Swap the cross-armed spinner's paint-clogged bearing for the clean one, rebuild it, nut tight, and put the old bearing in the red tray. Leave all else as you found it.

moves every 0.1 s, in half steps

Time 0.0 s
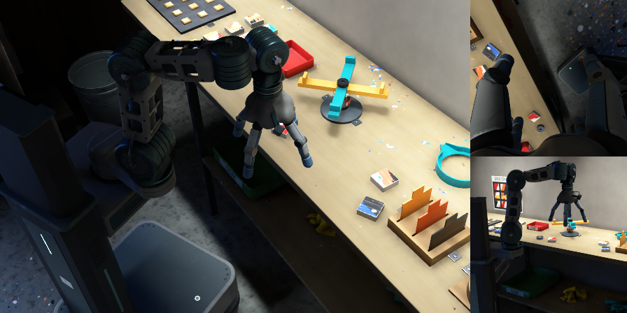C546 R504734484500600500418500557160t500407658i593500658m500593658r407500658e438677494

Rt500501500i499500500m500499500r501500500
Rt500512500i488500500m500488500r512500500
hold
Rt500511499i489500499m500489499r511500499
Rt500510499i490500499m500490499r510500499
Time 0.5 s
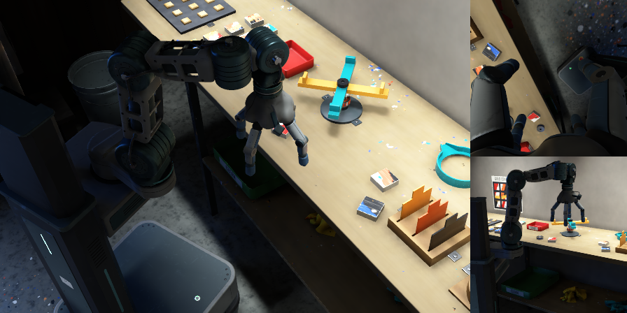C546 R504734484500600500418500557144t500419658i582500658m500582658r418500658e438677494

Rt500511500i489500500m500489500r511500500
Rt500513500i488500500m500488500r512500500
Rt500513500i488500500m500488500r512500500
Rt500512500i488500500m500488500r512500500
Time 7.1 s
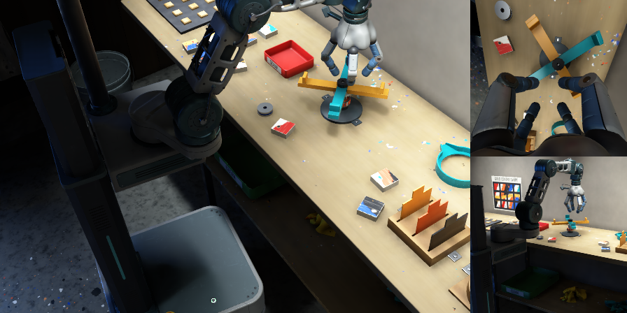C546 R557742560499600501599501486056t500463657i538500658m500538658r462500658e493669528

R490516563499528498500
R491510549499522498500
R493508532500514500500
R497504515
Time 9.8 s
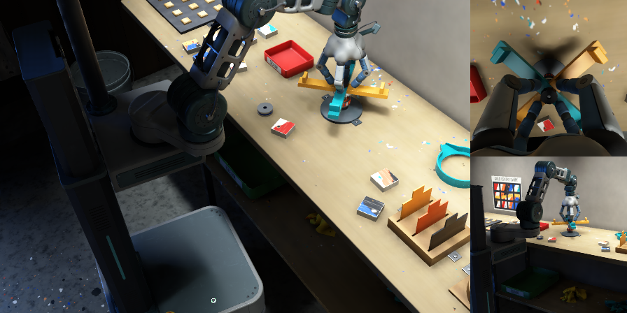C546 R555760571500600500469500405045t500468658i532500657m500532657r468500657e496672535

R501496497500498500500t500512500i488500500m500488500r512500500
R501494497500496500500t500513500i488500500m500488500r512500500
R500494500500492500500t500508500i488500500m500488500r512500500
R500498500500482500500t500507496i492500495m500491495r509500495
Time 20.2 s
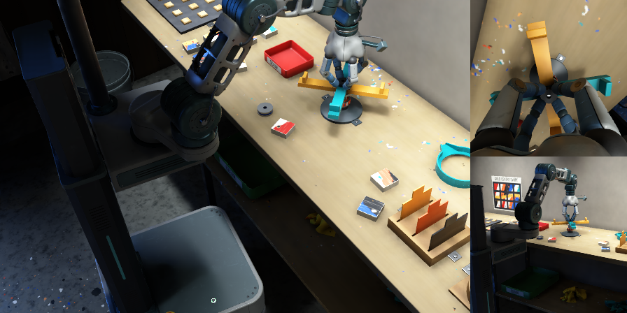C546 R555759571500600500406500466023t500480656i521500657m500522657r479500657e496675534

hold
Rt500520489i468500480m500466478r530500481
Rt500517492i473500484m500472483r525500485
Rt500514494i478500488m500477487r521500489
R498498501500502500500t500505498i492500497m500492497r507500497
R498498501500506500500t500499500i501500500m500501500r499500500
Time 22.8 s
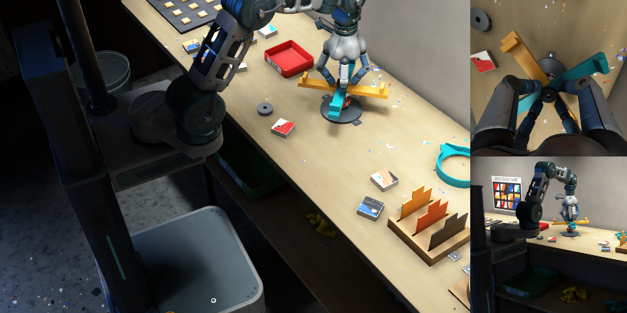C546 R555759571500600500598500479040t500470657i530500657m500530657r471500657e496672534

R500500500500620500500
R499498498500620500500
R500498500500620500500
R500500500500620500500
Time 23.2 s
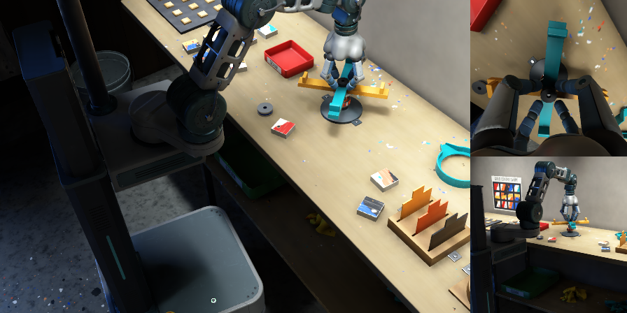C546 R555759571500600500546500411040t500470657i530500657m500530657r471500657e496672535

R500500500502620499500e499500498
R500500500502618499500
R501500497500620500500
R501500502501616502500
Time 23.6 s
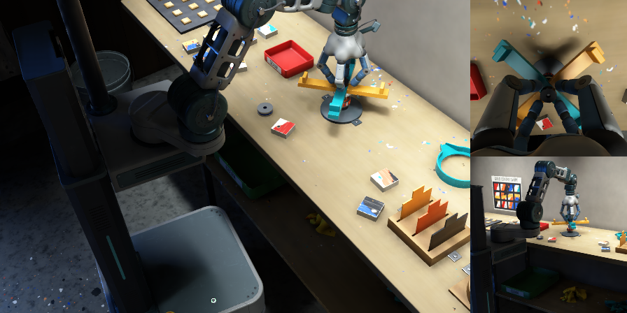C546 R555759570500600500460500408040t500470657i530500657m500530657r471500657e496671535

R501500502500596500500
R500500500500568500500
R497500499500536500500
R500500500500512500500
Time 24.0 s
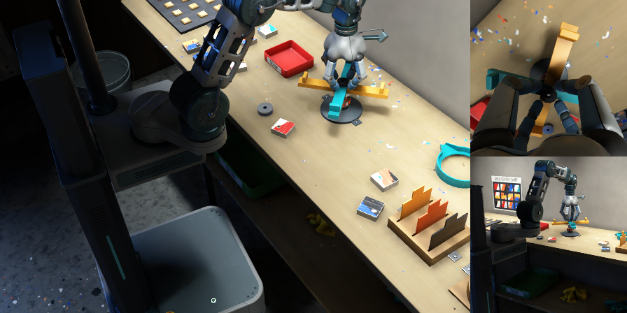C546 R555759571500600500426500433040t500470657i530500657m500530657r471500657e496671535

hold
R500500500500500500500
hold
Rt500505500i494500500m500494500r505500500
R500500500500496500500t500511500i488500500m500488500r511500500
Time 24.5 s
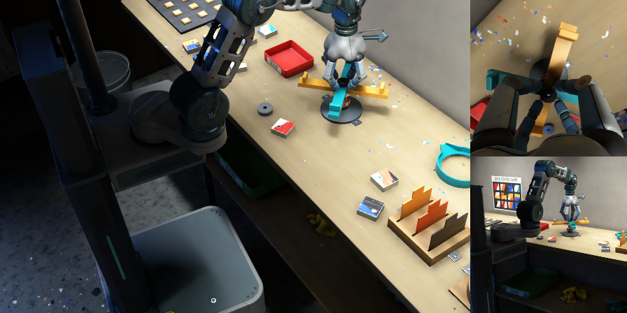C546 R555759571500600500426500433039t500471657i529500657m500529657r472500657e496671535

R500500500500490500500t500511500i488500500m500488500
R500500500500482500500t500511500i489500500m500489500r511500500
R500500500500472500500t500507495i487500492m500487492r512500493e500508496
R500502500500454500500t500516489i473500482m500473482r526500483
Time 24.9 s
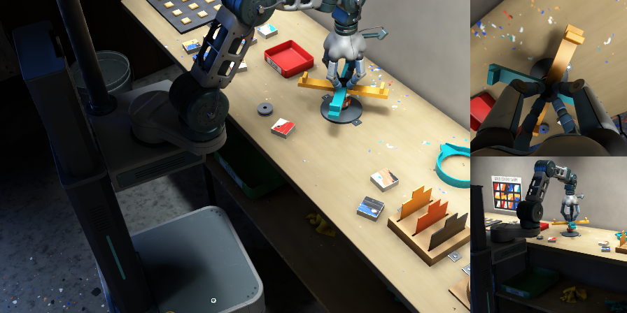C546 R555758571500600500435500424026t500478659i522500659m500523660r478500659e496671535

R500502500500432500500t500523484i463500473m500463472r535500474
R500498500500408500500t500520488i468500479m500468479r531500480
R500498500500390500500t500521488i466500477m500466477r533500478
R500498500500382500500
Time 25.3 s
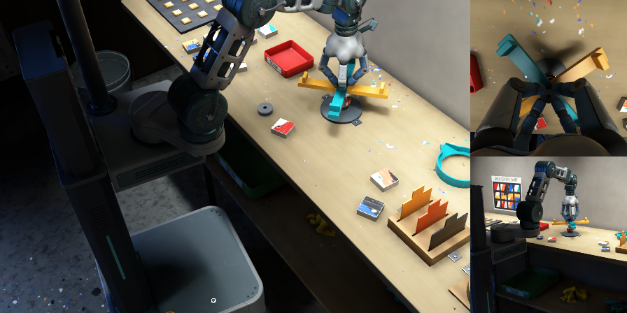C546 R555759571500600500493500400024t500479656i521500657m500521657r479500656e496672535

R500496500500380500500
R500496500500380500500e497506495
R500498500502382499500
R500496500502382499500
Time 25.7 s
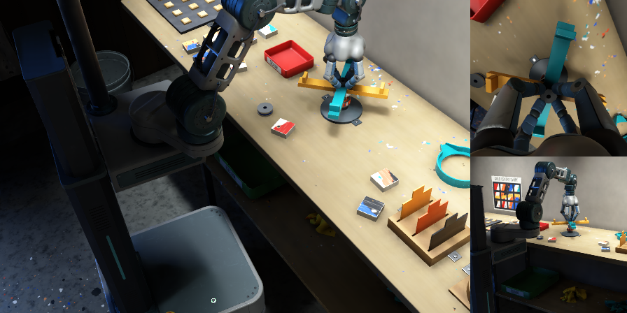C546 R555759571500600500572500431023t500479656i521500657m500521657r479500656e496673534

R500498500500380500500
R500498500500380500500
R500496500500380500500e500508496
R500496500499382498500
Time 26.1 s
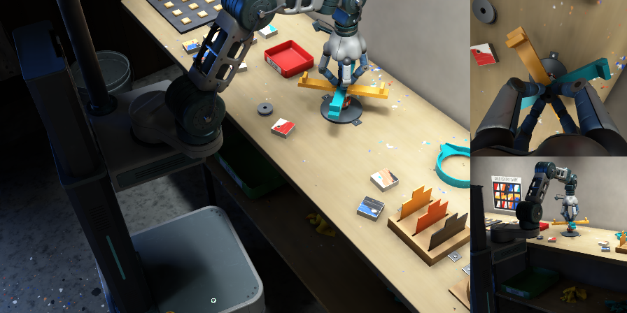C546 R555759571500600501599500512023t500479656i521500657m500521657r479500656e496673534

R500498500499382498500
R500498500498380501500
R500496500498380501500
R500496500500380500500
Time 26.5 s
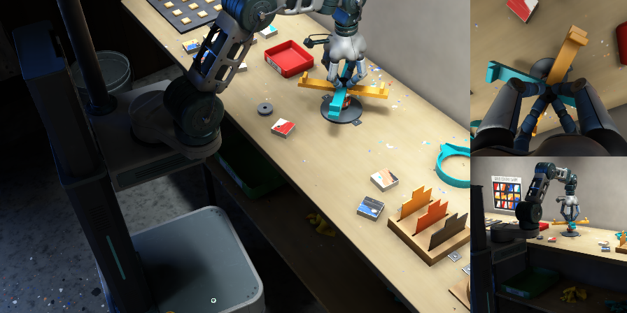C546 R555759571500600500554500584023t500479656i521500657m500521657r479500656e496673534

R500498500499382498500e496508498
R500498500499382498500
R500496500500380500500
R500498500500380500500
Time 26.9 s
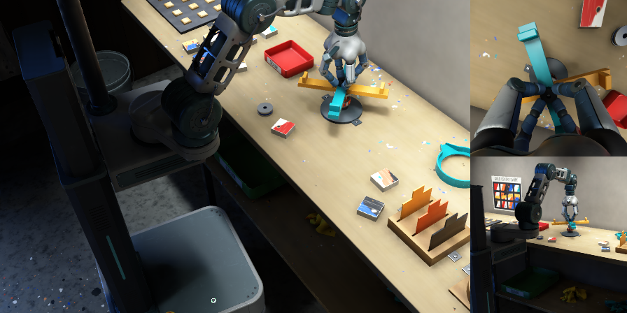C546 R555759571500600500470500595023t500479656i521500657m500521657r479500656e496675534

R500498500499380498500
R500496500499380498500
R500498500499382498500e500508500
R500498500500382500500
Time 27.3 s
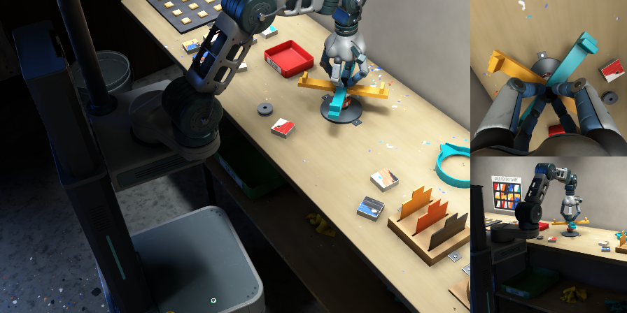C546 R555759571500600500408500538023t500479656i521500657m500521657r479500656e495675533

R500496500500384500500
R500498500500404500500
R500496500501432497500
R500496500501464497500
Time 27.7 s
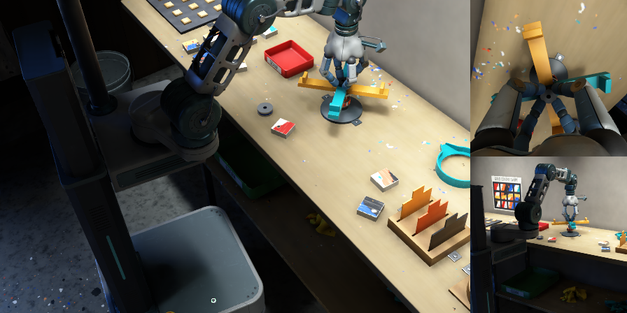C546 R555759571500600500405500470023t500479656i521500657m500521657r479500656e495675533

R500498500500486500500
Rt500518490i468500479m500469479r531500480
Rt500513493i475500485m500475485r524500486
hold
hold
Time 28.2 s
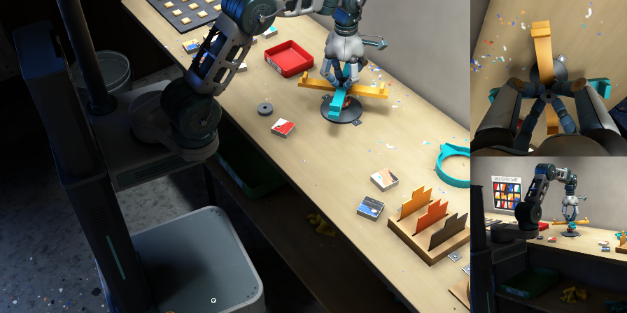C546 R555759571500600500407500464024t500478656i521500657m500521657r479500657e495675533

R500496500
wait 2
R500496500500502500500t500507497i487500494m500487494r513500494
R500496500500506500500t500501500i499500500m500499500r499500500
R500496500500512500500t500498500i502500500m500502500r498500500
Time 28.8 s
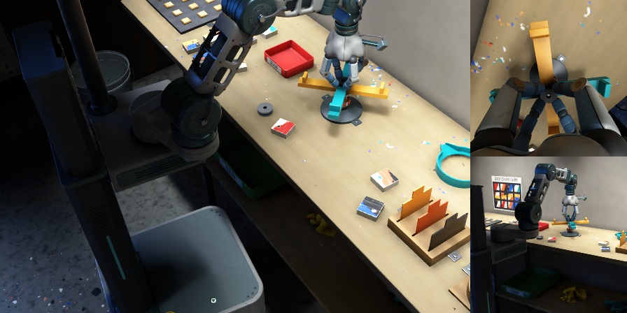C546 R555758571500600500406500467027t500477657i523500658m500523658r477500657e495675533

R500496500500524500500t500496500i504500500m500504500r496500500
R500498500500544500500t500496499
R500500500500566500500m500502499
R500500500500592500500t500499500e499506498
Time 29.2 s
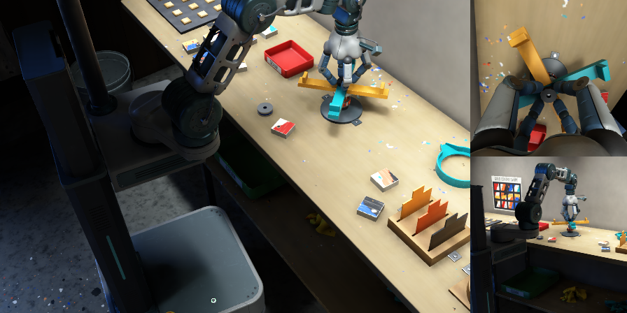C546 R555758571500600500400500505034t500473656i526500657m500526657r474500657e495674534

R498500501500610500500t500499501i503500500m500503500r498500500
R497500499500618500500t500499501r497500500
R500500500500620500500t500498501
R500500500500620500500
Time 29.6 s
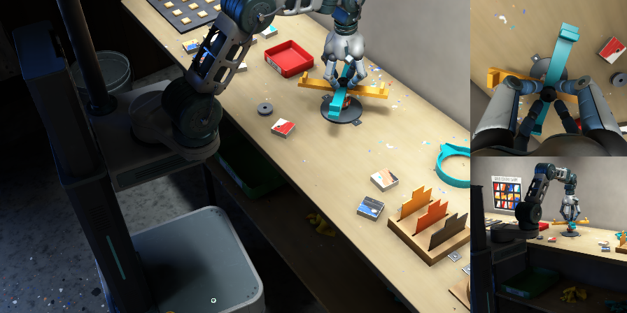C546 R555758571501600500439500580038t500472657i529500657m500529657r471500657e495674534

R500500500500620500500i501500500
R500500500501620502500e501502497
R502500499501620502500m500501500
R501500497500620500500
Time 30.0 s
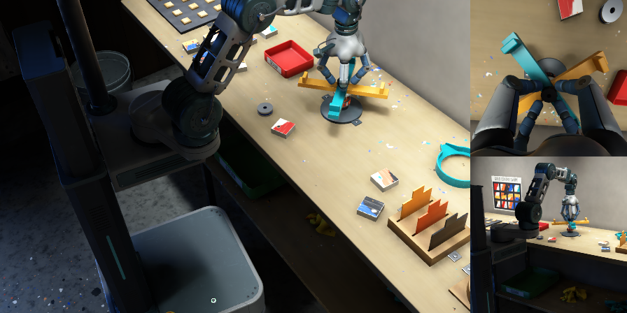C546 R555758570500600500523500597039t500471657i529500657m500529657r471500657e495674534

R499500503500620500500
R501500502500620500500
R500500500502620499500e499502498
R500500500502620499500
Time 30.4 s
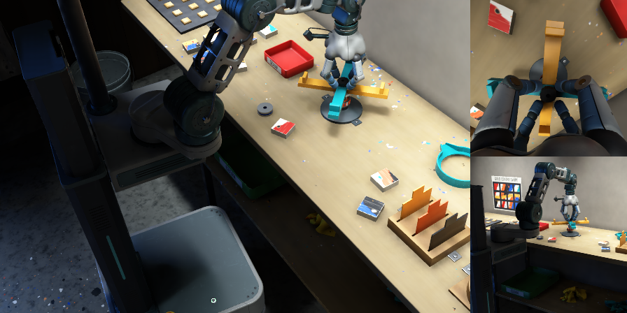C546 R555758571501600500590499543040t500471657i529500657m500530657r471500657e495673534

R499498498501620502500
R500500500501620502500
R500502500500620500500
R500500500500620500500
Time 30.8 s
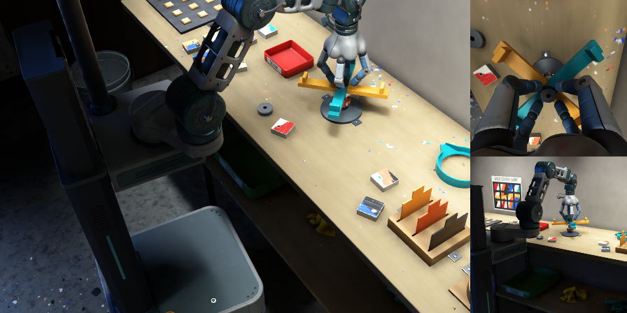C546 R555758571500600500591500458040t500471657i529500657m500530657r471500657e496672534

R500498500502620499500e499502498
R500500500502620499500
R499498498500620500500
R500500500501618502500
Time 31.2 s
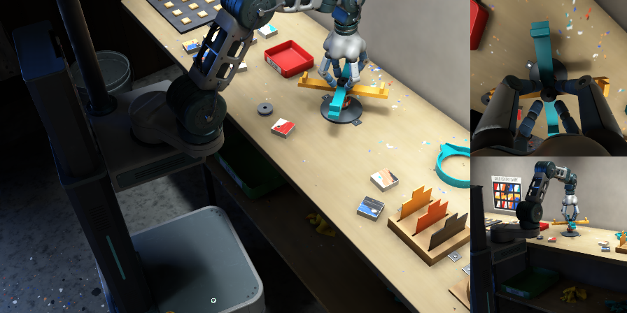C546 R555758571500600500525500403040t500471657i529500657m500530657r471500657e495672535

R501500502500618500500
R500500500500620500500
R500500500500616500500e499500498
R500500500500596500500
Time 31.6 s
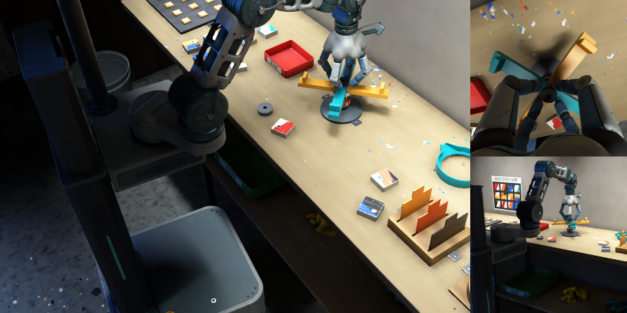C546 R555758571500600500444500417040t500471657i529500657m500530657r471500657e496671535

R499500498502570499500
R500500500500538500500
hold
hold
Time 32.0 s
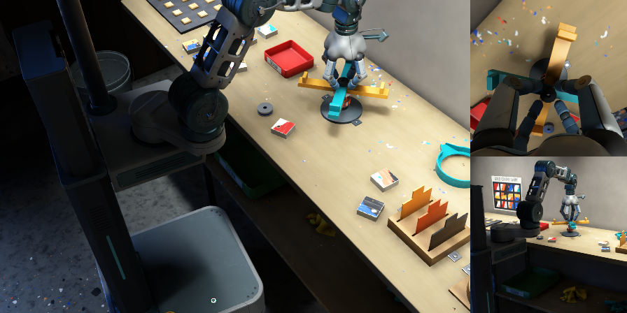C546 R555758570500600500425500433040t500471657i529500657m500530657r471500657e496671535

hold
R501500502502496499500t500505500i494500500m500495500r505500500
R501500502500490500500t500511500i488500500m500489500r511500500
R500500500500482500500t500511500i488500500m500489500
